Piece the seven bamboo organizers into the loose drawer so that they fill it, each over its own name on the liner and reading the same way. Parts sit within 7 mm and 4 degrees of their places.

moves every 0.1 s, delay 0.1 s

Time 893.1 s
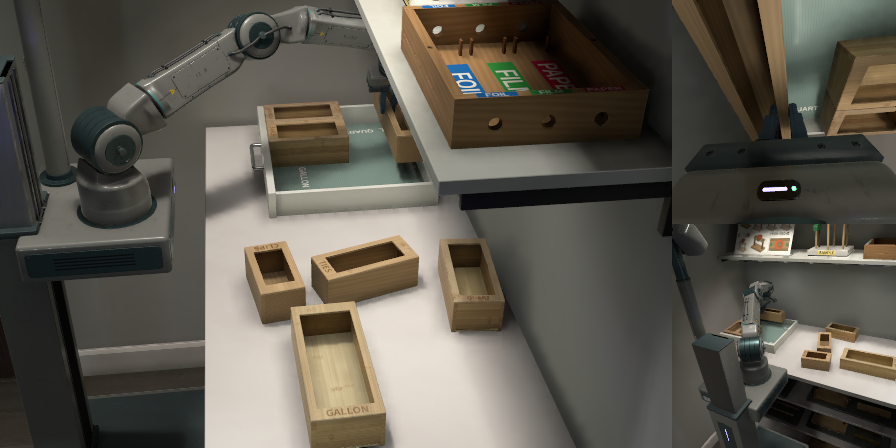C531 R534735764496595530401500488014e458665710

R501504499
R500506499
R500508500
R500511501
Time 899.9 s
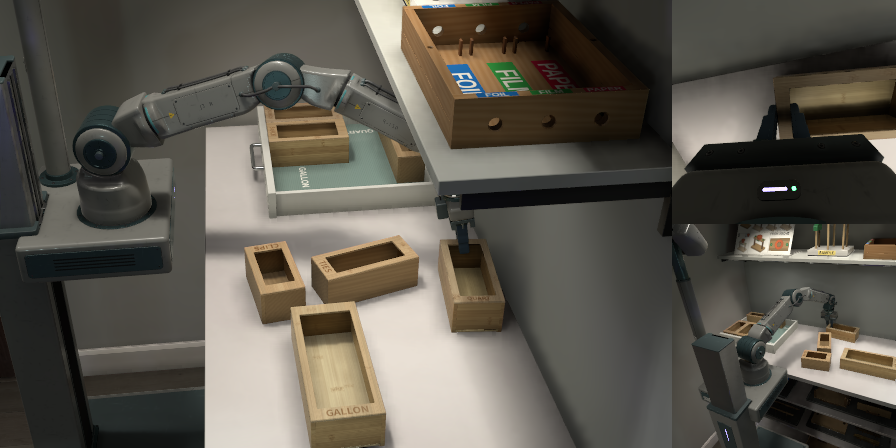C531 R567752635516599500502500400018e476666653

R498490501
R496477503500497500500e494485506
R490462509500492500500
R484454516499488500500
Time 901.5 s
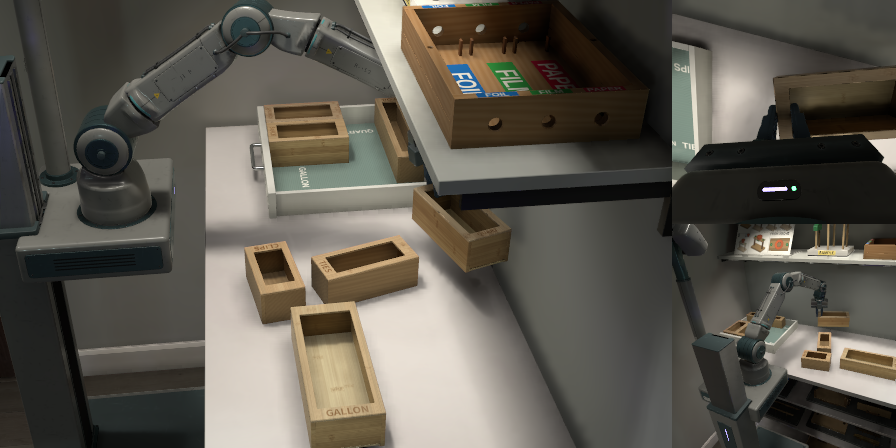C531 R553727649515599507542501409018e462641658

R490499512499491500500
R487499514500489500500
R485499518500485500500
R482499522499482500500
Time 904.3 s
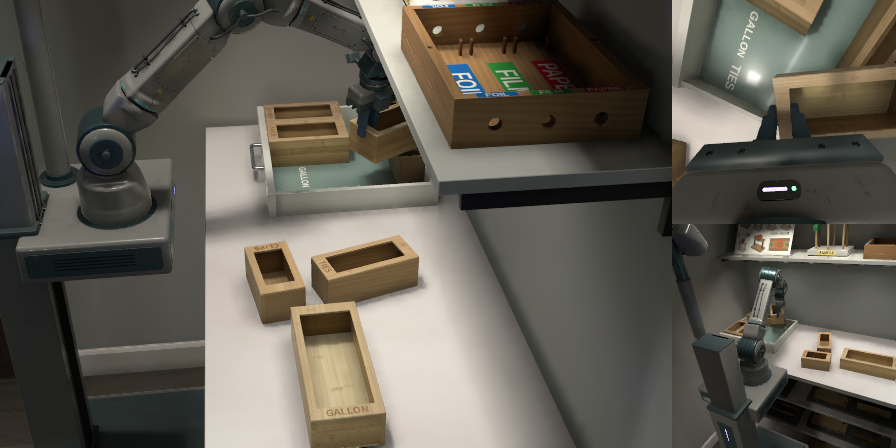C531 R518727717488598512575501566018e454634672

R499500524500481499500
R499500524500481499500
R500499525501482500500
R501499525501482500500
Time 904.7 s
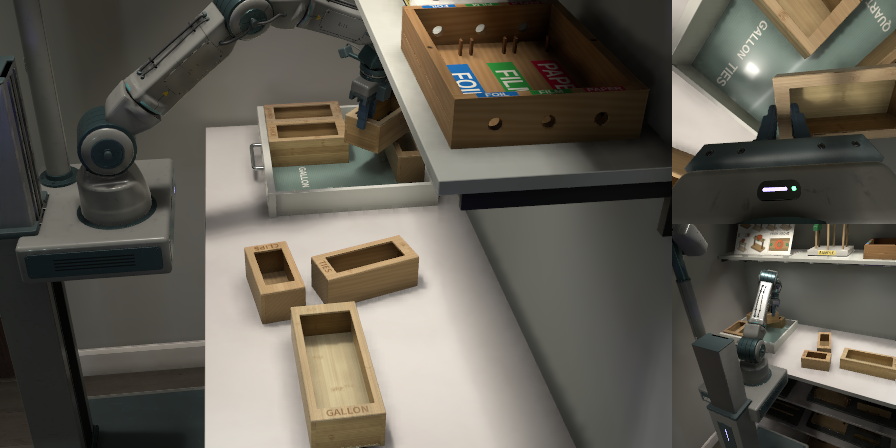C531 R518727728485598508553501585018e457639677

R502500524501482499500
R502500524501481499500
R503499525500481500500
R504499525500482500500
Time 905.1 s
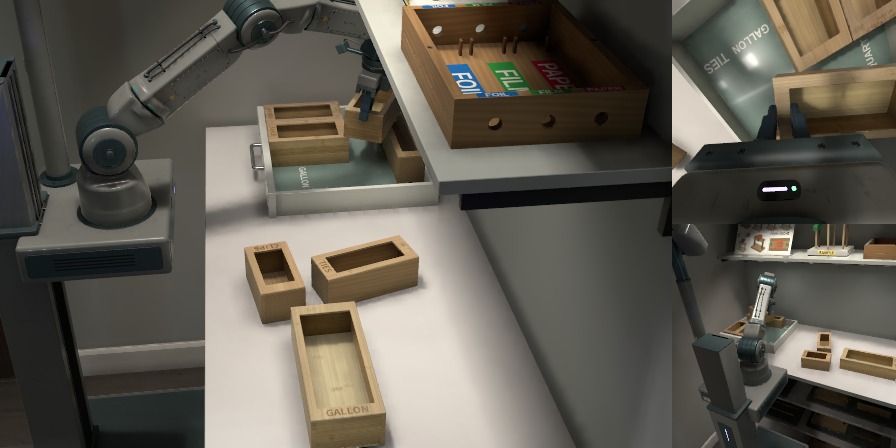C531 R519727739483598504527500596018e460646684

R504500525501482500500
R505500524501482499500
R505500522501484499500
R505500519501486500500
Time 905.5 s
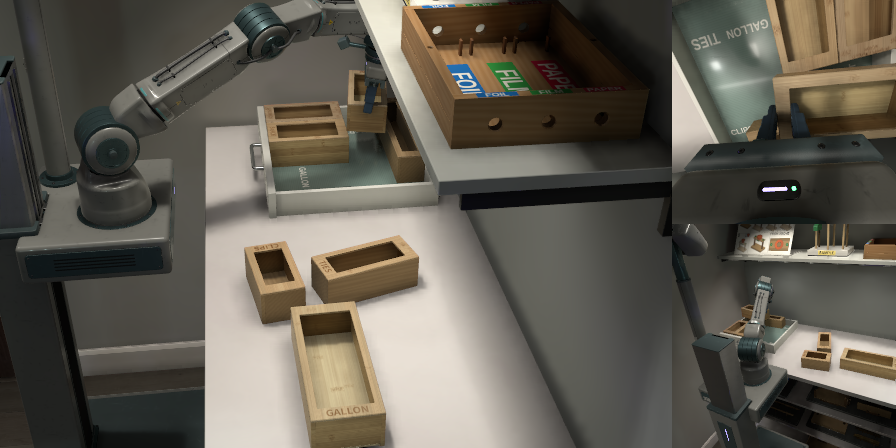C531 R521727749482598499500500600018e463657693

R503502512500491500500
R502505506500496500500
R500505502
R500504500
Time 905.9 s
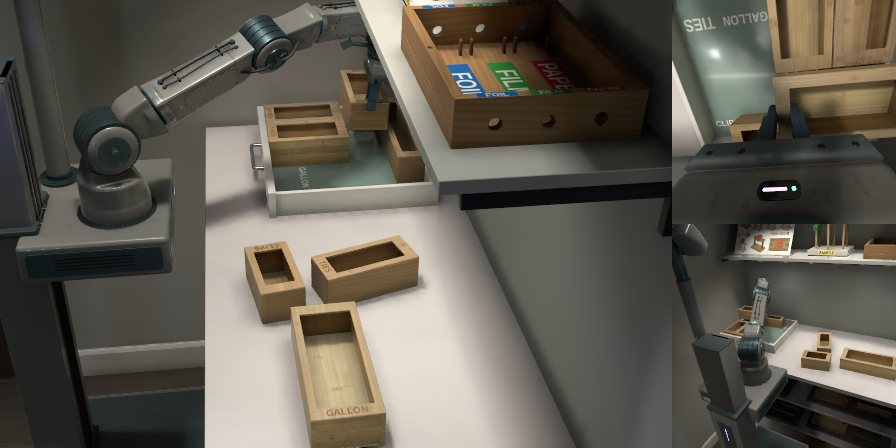C531 R522728754482598497488501599018e464666700

R500502500501500500500
R500501500
hold
hold
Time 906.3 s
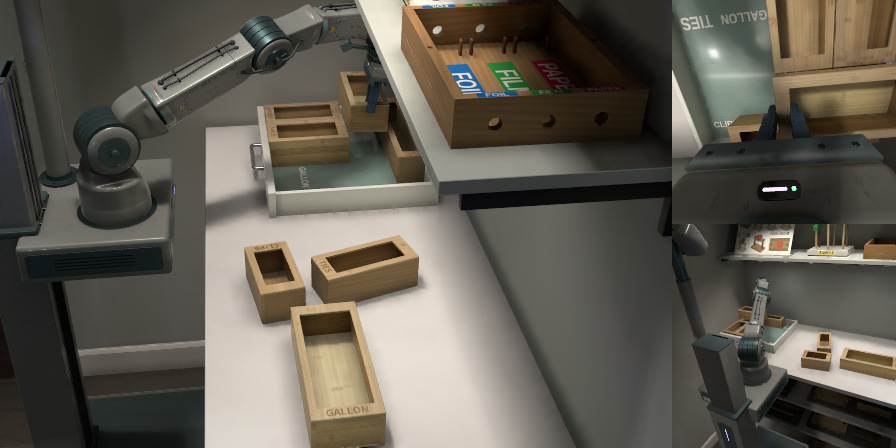C531 R522729754482598498488500599018e464666700

hold
R499500498501499495500
R498501497502499490500
R497501497502499492500
R499503498
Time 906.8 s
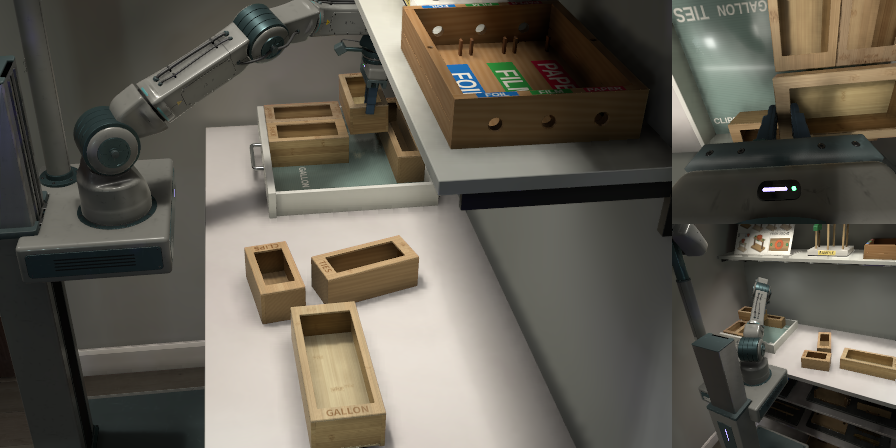C531 R521730753491600499487500599018e462659697

R499504500
R497502500
R497501500501500501500
R500503500500500502500
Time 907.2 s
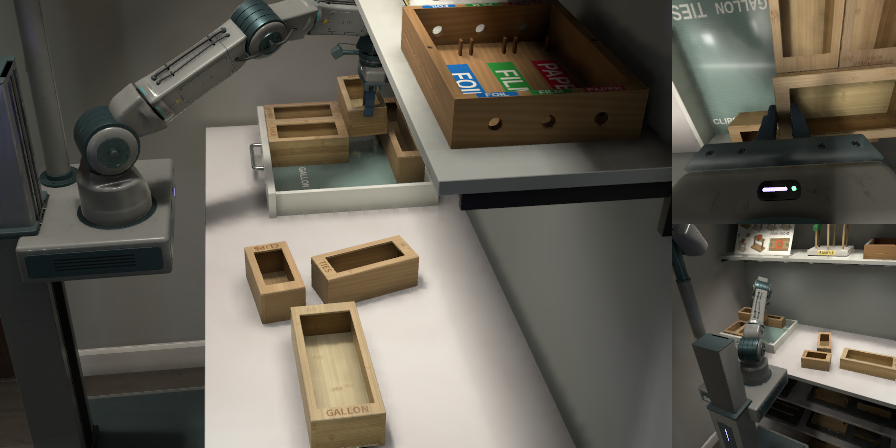C531 R521731753492600499487500599018e462656696

R502505501500499505500
R502506501500500505500
R500510500500500503500
R500514499
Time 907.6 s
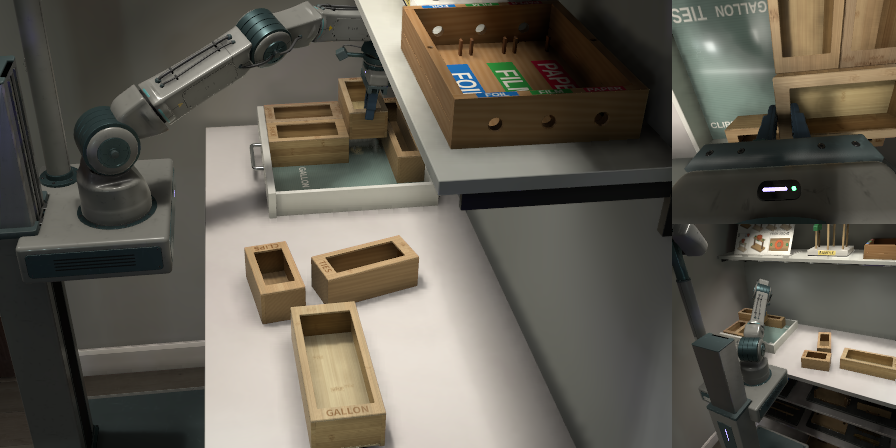C531 R522734753486599498487500599018e464661697

R500517500
R500519500
R500520501
R500518502
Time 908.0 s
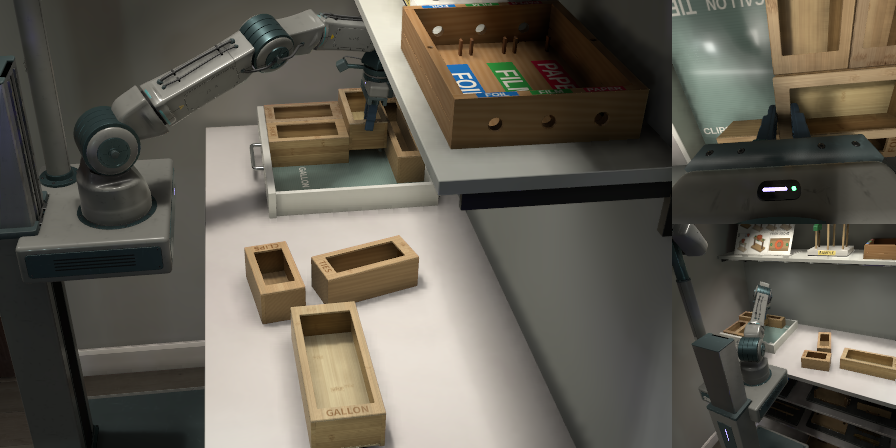C531 R521742753486599498487500599018e465664698

R500517502
R501514502
R501509501
R500504501
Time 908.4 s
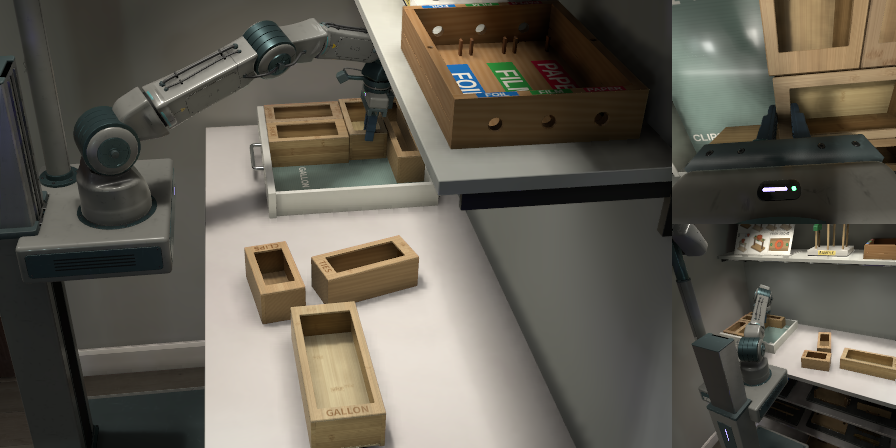C531 R522749754486599498487500599018e466668699

hold
hold
hold
R500500501500500500514
hold
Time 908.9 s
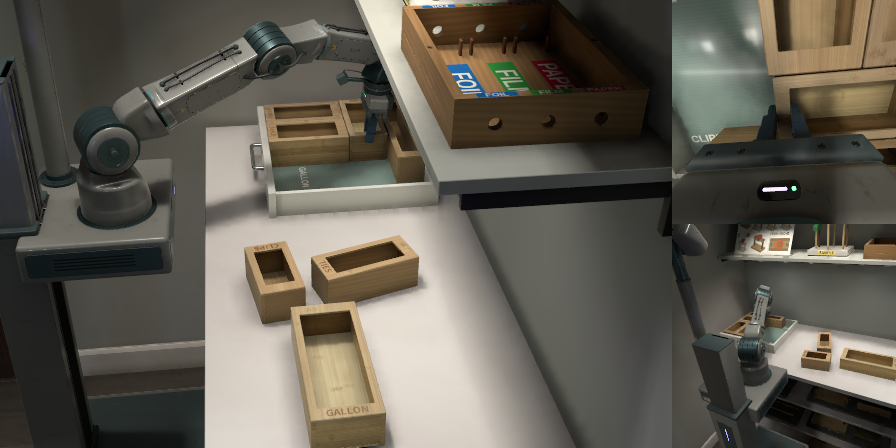C531 R522750754486599498487500599018e466669699

hold
R500500499
R500494499
R500484499
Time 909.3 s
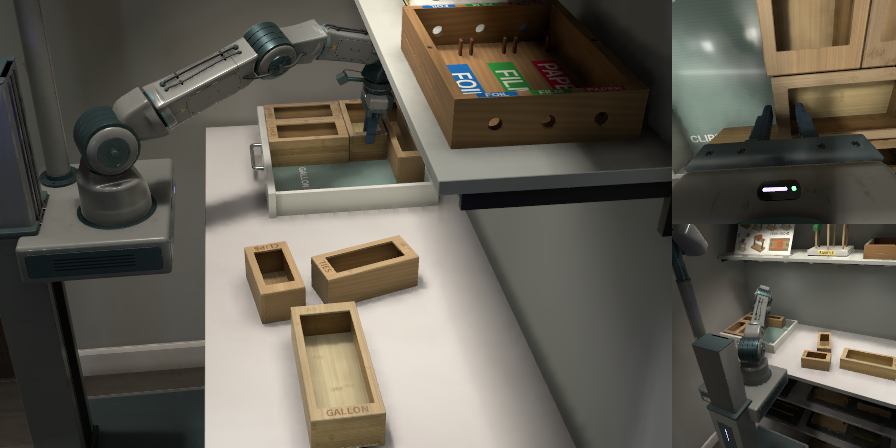C531 R522750755486599498487500599032e466669699

R500477495500501500496
R499475487500503500500
R499481474500506500500
R498490459500508499500
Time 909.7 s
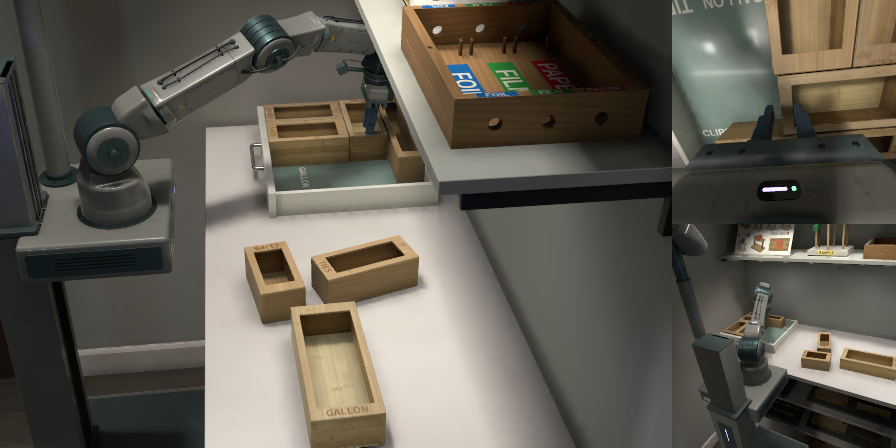C531 R522741752486599498489500599028e465663696

R499498449500510499500
R498499445500512499500
R498500445500512499500
R498500445500512499500
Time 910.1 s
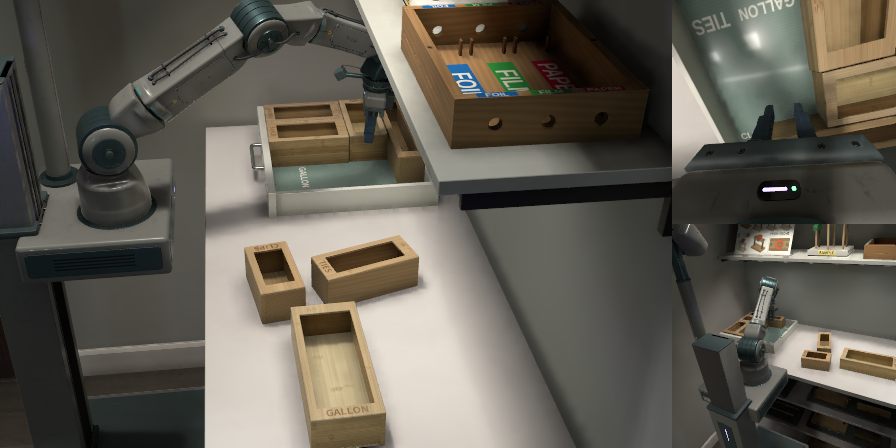C531 R521739735488599500501500600028e463648682

R499500445499512500500e490478473
R499499445499512500500
R498499446500512499500
R498500445500512499500
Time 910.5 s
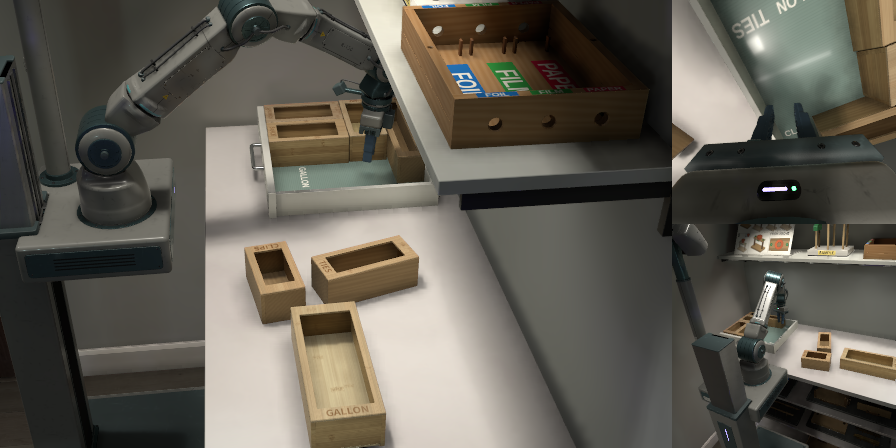C531 R520739708489599502522500598028e459638669

R499500445499511499500
R499500446499511499500
R498500446499512499500
R498500445500512500500
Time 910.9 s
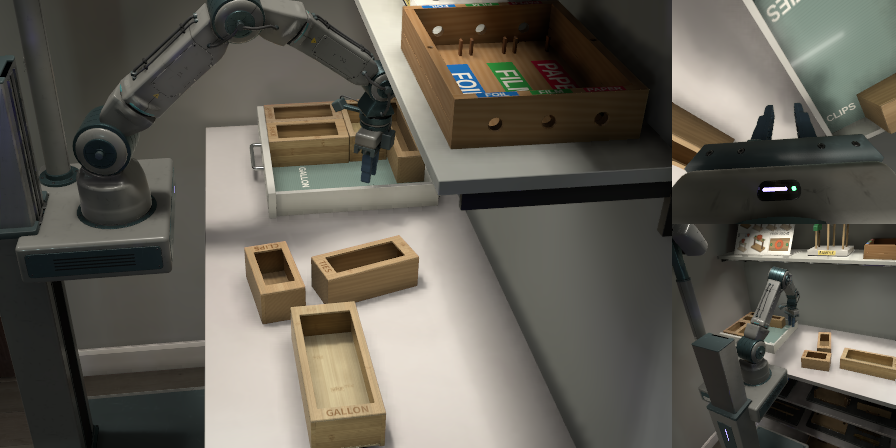C531 R519739684492600503539500592028e455633657

R498500444500512500500
R498500445499512499500
R498500446499512499500
R498499445499512499500e494498483
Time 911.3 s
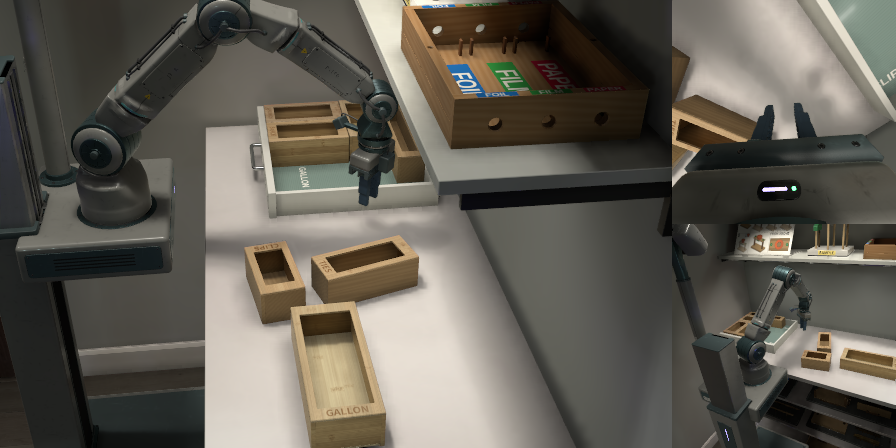C531 R518739660493600504555500583028e451630647

R498500444499511499500
R498500445499511499500
R498500445499512500500
R499500445499512500500
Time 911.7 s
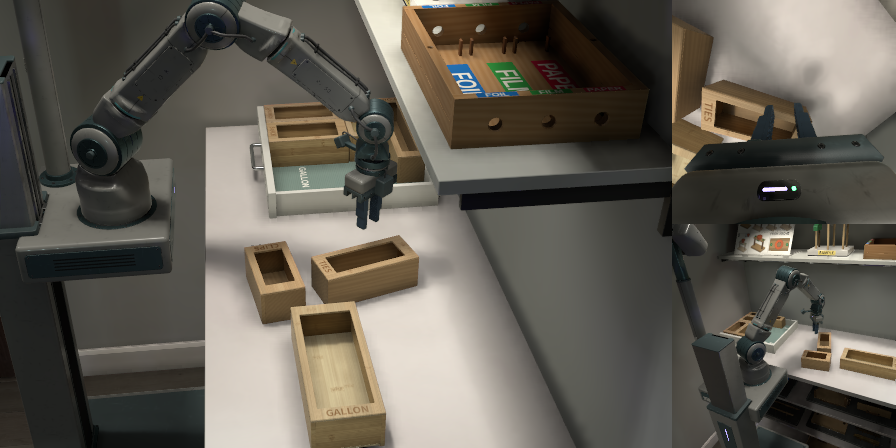C531 R517739637496600504569500573028e448629639

R499500445499512499500
R498500445499512499500
R498499445499512500500
R498500445499512500500
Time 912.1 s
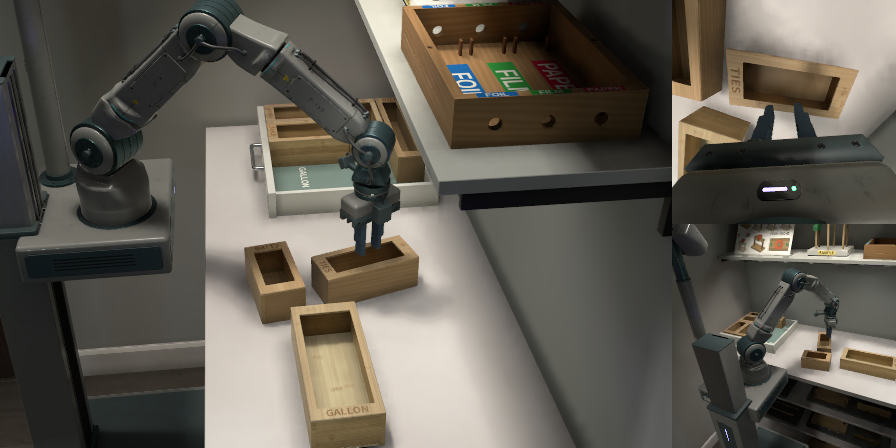C531 R517739613497600504581500559028e448631629

R498500445498512499500
R497500445498512499500
R498500445499512499500
R498500445499511500500e505517480
